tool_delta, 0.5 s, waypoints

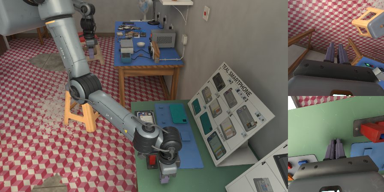R 96 707 463, 0 100 0, -14 0 99, 8. L -325 585 1259, 0 100 -1, -31 1 95, 15. Base. Camera 721, 2 58 82, 100 -3 0

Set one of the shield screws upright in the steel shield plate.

R501500503500500500501 L500500500 B500500500
